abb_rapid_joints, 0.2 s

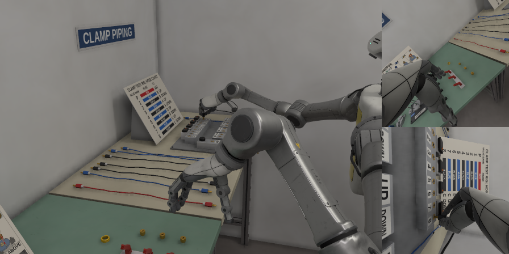R joints 51 42 1 45 -131 47 102, 880 -512 933, 52 -51 -69, 73 68 5, 0, tips 17 40 134, 17 62 135, 7 48 68, -11 46 60. L joints -12 70 48 135 81 -97 27, 403 528 1052, 0 0 -100, -100 0 0, 104, tips 9 10 133, 25 -112 135, 7 -113 135, -11 -113 131. Torso joints 650. Base. Camera 120 1146 1469, 43 -85 -32, -89 -45 -1
T_ROB_R: MoveAbsJ [51.0,42.4,1.0,45.2,-130.8,47.2,101.7], vmax, fine, tool0;
T_ROB_R: g_MoveTo 0.0;
T_ROB_R: Set_thumb [16.8,39.7,133.7];
T_ROB_R: Set_index [17.5,61.9,135.0];
T_ROB_R: Set_middle [6.9,48.4,67.8];
T_ROB_R: Set_ring [-11.0,46.2,59.9];
T_ROB_L: MoveAbsJ [-11.7,69.7,47.9,135.0,81.1,-96.7,26.8], vmax, fine, tool0;
T_ROB_L: g_MoveTo 103.7;
T_ROB_L: Set_thumb [8.8,9.9,133.1];
T_ROB_L: Set_index [24.9,-112.4,134.9];
T_ROB_L: Set_middle [6.5,-112.6,135.3];
T_ROB_L: Set_ring [-11.3,-113.2,131.3];
Set_torso [649.6];
Set_base [0.0,0.0,0.0];

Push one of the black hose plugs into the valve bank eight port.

T_ROB_R: MoveAbsJ [50.8,42.1,1.0,44.7,-130.6,46.6,101.2], vmax, fine, tool0;
T_ROB_R: Set_thumb [19.8,73.8,116.7];
T_ROB_R: Set_index [24.5,27.0,115.1];
T_ROB_R: Set_middle [6.9,48.4,67.6];
T_ROB_R: Set_ring [-11.0,45.4,60.5];
T_ROB_L: MoveAbsJ [-11.7,69.8,47.8,135.0,81.1,-96.7,26.8], vmax, fine, tool0;
Set_base [-0.1,0.0,0.0];
